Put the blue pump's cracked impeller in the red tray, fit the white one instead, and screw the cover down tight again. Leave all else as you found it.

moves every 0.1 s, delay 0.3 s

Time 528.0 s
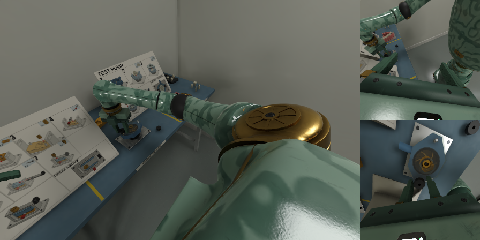C544 R435624359500600500599500487033e507575347 L431574270570547553541535416110e403582178

R501499500500556500500
R501500500500557500500
R500500500500557500500
R500499499500557500500
R500499499500556500500
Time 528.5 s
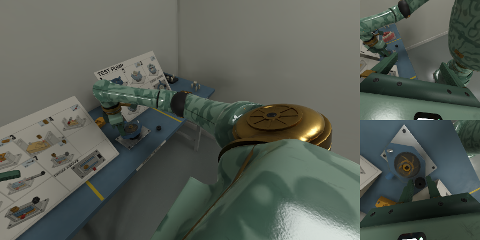C544 R435623359500600500535500407033e507573348 L431574270570547553541535416110e404582178

R501500499499556500500
R501500500499556500500
R500499500500557500500
R500499500500557500500
R500499500500557500500
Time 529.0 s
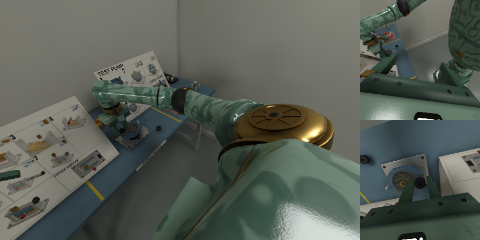C544 R435624359500600500435500424033e507571350 L431574270570547553541535416110e404582178

R501499500500554500500
R501499499500536500500
R500499499500518500467
R500500500500507500500
hold
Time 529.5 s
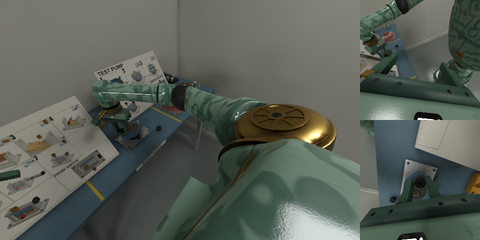C544 R435624359500600500402500520033e507567351 L431574270570547553541535416110e404582178

hold
R501500500500495500500
R501500500500475500500
R501500500500454500500
R501500500500444500500
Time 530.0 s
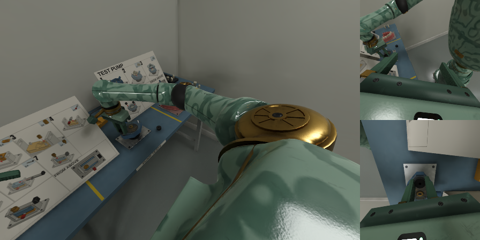C544 R435623359500600500407500536025e507567351 L431574270570547553541535416110e404582178

R501500500500442500500
R502500500500443501500
R502500500500443501500
R502500500500443500500
R502500500500442500500
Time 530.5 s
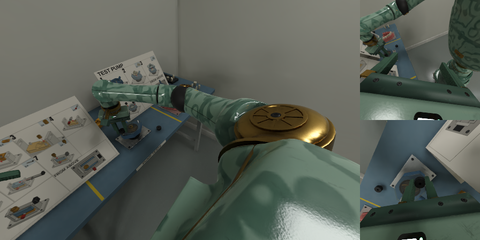C544 R435623359500600500409500459025e507569350 L432574270570547553541535416110e404582178

R502500500500442500500e500508496
R502500500500443500500
R502500500500443500500
R502500500501442500500
R502500500501442501500
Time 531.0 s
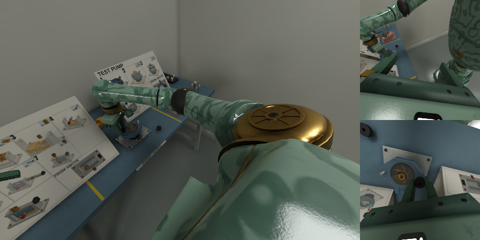C544 R435623359500600500495500400025e507572349 L432574270570547553541535416110e404582178

R502499501501443501500
R502499501501442500500
R502499501501442500500
R502499501501442500500
R502499501501443501500
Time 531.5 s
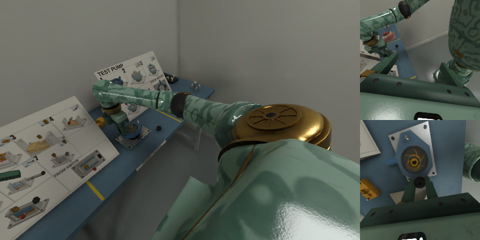C544 R435624359500600500586500449025e507574348 L431574270570547553541535416110e404582178

R502499501501443501500
R502499501501446500500
R501499501500467500500
R501500501500489500500
hold
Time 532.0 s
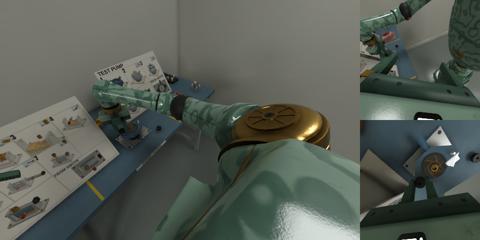C544 R435623359500600500585500553025e507576347 L431574270570547553541535416110e404582178

hold
R502500501500500500510
R502500501500500500508
R501499500
hold
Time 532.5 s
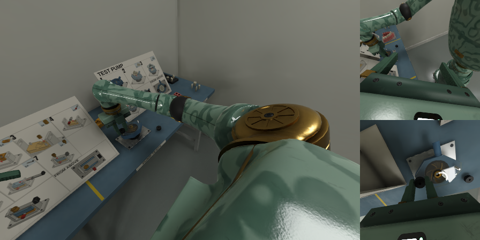C544 R435623359500600500565500576025e506577346 L431574270570547553541535416110e404582178

R500499500500505500500
R500500500500524500500
R500500500500545500500
R500499499500555500500
R501499499500557500500e501499501
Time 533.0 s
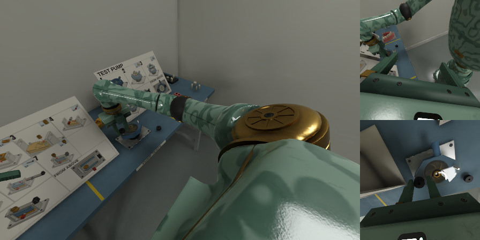C544 R435623359500600500567500574033e506577346 L431574270570547553541535416110e404582178

R500499500500556500500
R500500500500556500500
R500499500500557500500
R501499499500557500500
R501499499500556500500
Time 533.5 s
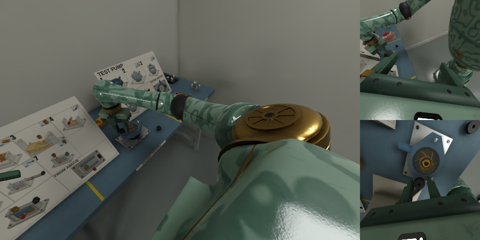C544 R435624359500600500599500486033e507576347 L431574270570547553541535416110e403582178

R500499500499556500500
R500500500499557500500
R501500500500557500500
R501499499500556500500
R500499499500557500500
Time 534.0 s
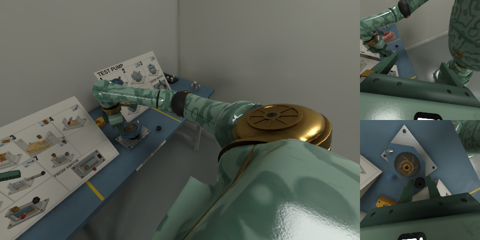C544 R435623359500600500535500406033e507573349 L431574270570547553541535416110e404582178

R500500500500557500500
R500500500499557500500
R500499500499556500500
R501499500500557500500
R501499499500556500500e502499501
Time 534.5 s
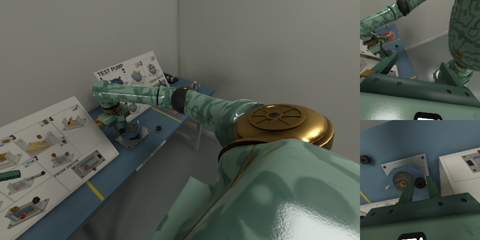C544 R435624359500600500434501425033e507570350 L431574270570547553541535416110e404582178

R500499499500553500500
R500500500500537500500
R500499500500518500467
R501500499500506500500
hold
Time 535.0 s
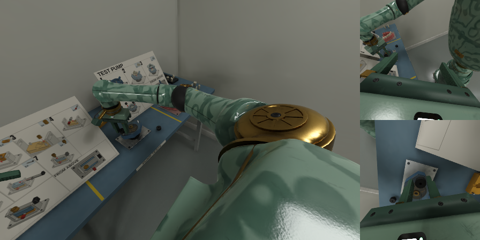C544 R435624359500600500402500519033e507568351 L431574270570547553541535416110e403582178

R501499499500500500500
R501499499500496500500
R501499499500475501500
R501499499500453501500
R501499499500444500500
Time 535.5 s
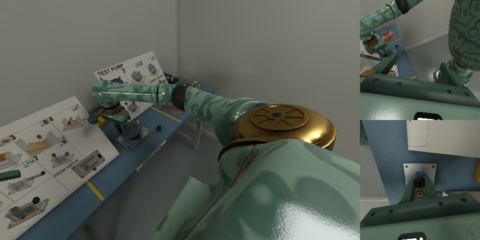C544 R435623359500600500407500536025e507568351 L431574270570547553541535416110e404582178

R501499499501442500500
R502499499501441501500
R502499499500441500500
R502499499500441500500
R502499499500441500500
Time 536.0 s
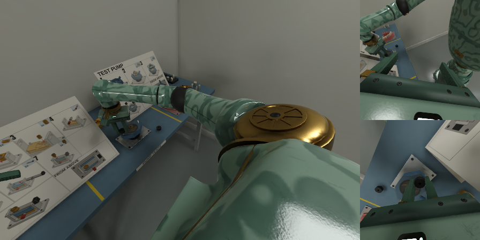C544 R435623359500600500408500460025e507570350 L431574270570547553541535416110e404582178

R502499500500442500500
R502499500500441500500
R502499500500441500500
R502499500501441500500
R503499501501441500500
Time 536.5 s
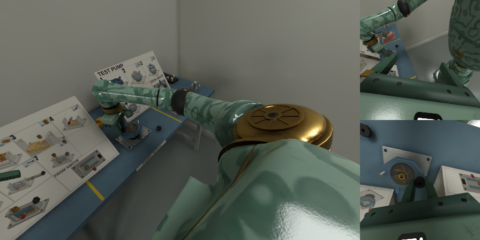C544 R435623359500600500493500400025e507572349 L431574270570547553541535416110e404582178

R502499501501441500500
R502499501501442500500
R502499501501442500500
R502499501501441500500
R502499501501441501500
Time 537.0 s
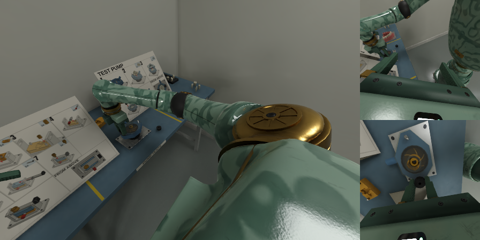C544 R435623359500600499586500449025e507574348 L431574270570547553541535416110e404582178

R502499501501441501500
R501499501501445501500
R501499501500466501500
R501499501500488500500
hold
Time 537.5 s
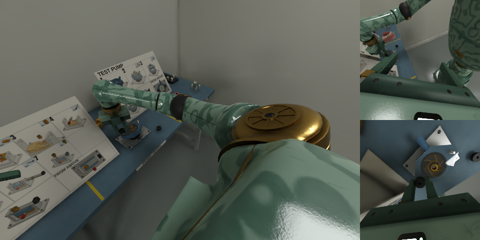C544 R435623359500600500585500552025e506576347 L431574270570547553541535416110e404582178

hold
R501499501500500500510
R501499501500500500508
hold
hold
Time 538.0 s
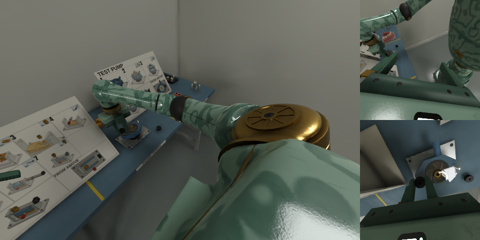C544 R435623359500600500566500575025e506577346 L431574270570547553541535416110e404582178

R500500500500512500500
R500500500500535500500e501501499
R501499500500551500500
R501499499500556500500
R500499499500557500500
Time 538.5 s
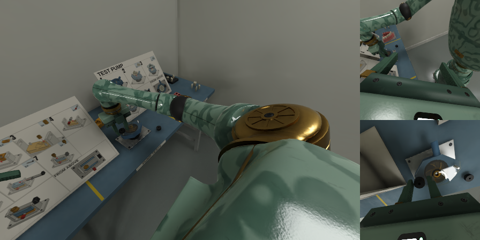C544 R435623359500600500571500571033e506576346 L431574270570547553541535416110e404582178

R500500500500557500500
R500500500500557500500
R501500499500557500500
R501499499500557500500
R500499500499556500500
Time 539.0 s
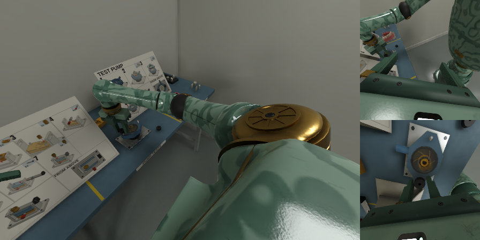C544 R435623359500600500597500476033e507575347 L431574270570547553541535416110e404582178

R500499500499556500500
R500499500500557500500
R501499499500557500500
R501499499499557500500
R500500500499557500500
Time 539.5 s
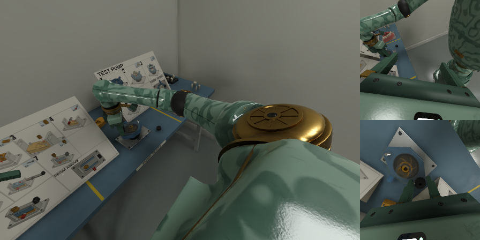C544 R435623359500600500525500403033e507573349 L431574270570547553541535416110e404582178

R500500500500556500500e500499501
R500499500500556500500
R501499500500557500500
R501499500500557500500
R501500499500556500500
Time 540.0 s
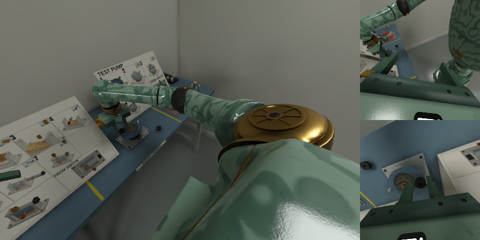C544 R435623359500600500427500432033e507570350 L431574270570547553541535416110e404582178

R500500499500545500500
R500499500500527500500
R500499500499512501467
hold
R501500499500500500500
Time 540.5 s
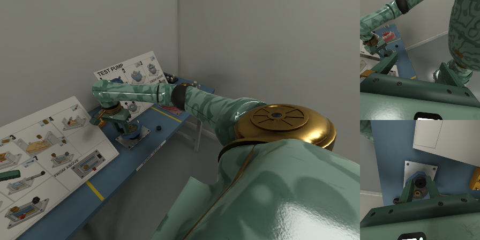C544 R435623359501600500403500526033e507568351 L431574270570547553541535416110e403582178

hold
R501500499500486500500
R501500499500463500500
R501500499500448500500
R501500499501442500500
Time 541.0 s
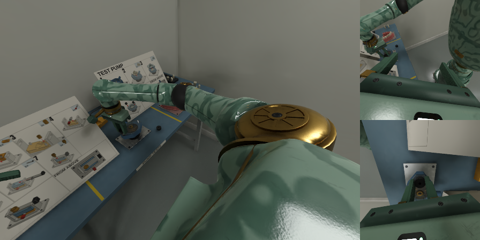C544 R435623359500600500407500536025e508567351 L431574270570547553541535416110e404582178

R502500499501441500500
R502500499500441500500
R502500499500442500500
R502500499500442500500
R502500500500441500500
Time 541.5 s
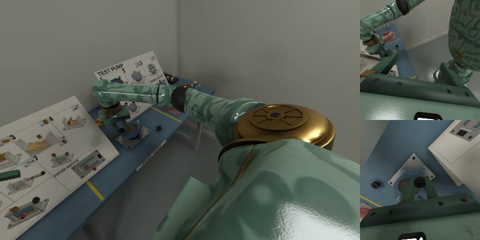C544 R435623359500600500414500450025e507569350 L432574270570547553541535416110e404582178

R502500500500441500500
R503500500501441500500
R503499500501441500500
R503499500500441500500
R502499501501441500500
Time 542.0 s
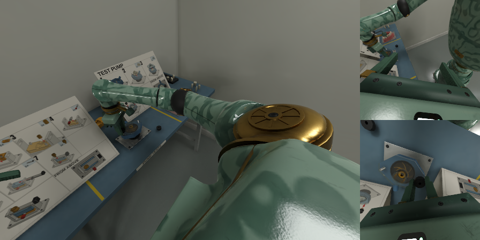C544 R435623359500600500504500400025e507572349 L432574270570547553541535416110e404582178

R502499501501441500500
R502499501501442500500
R502499501501442500500e500507496
R502499501501441501500
R502499502501441501500
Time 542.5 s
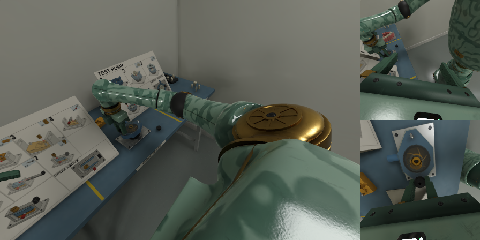C544 R435623359500600499591500459025e507574348 L432574270570547553541535416110e404582178

R501499502501442501500
R501499501500455501500
R501499501500478501500
R501499501500493501500
hold
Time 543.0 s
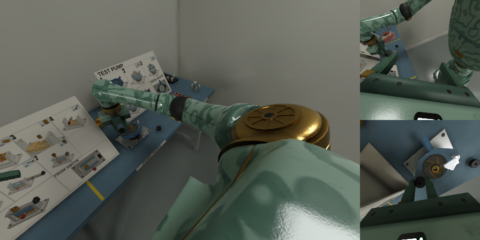C544 R435623359501600500579500561025e506577346 L431574270570547553541535416110e404582178

hold
R501499501500500501510
R501499501500500501508
hold
hold
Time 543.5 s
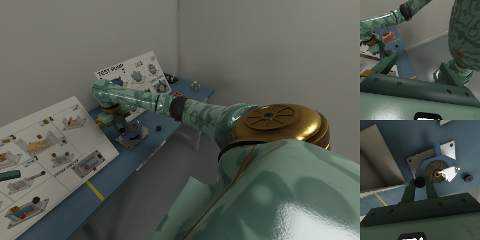C544 R435623359501600500565500576025e506577346 L431574270570547553541535416110e404582178

R500500500500513500500
R500500500500536500500
R501500500500551500500
R501499500500556500500
R500499499500556500500
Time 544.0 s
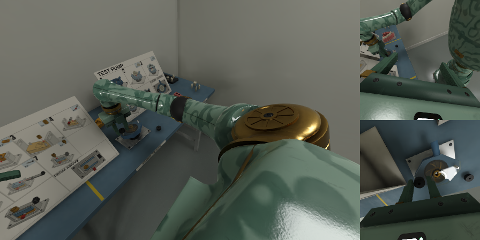C544 R435623359500600500571500570033e506577346 L431574270570547553541535416110e404582178

R500499499499556500500
R500499499499557500500
R500499500500557500500
R500500500500557500500
R501500500500556500500e500499500
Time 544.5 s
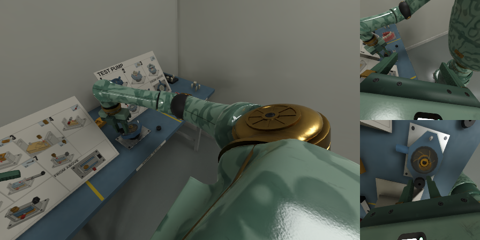C544 R435623359500600500597500476033e507575348 L431574270570547553541535416110e404582178

R501499500499556500500
R500499499499556500500
R500500500500557500500
R501500500500557500500
R501499499499557500500
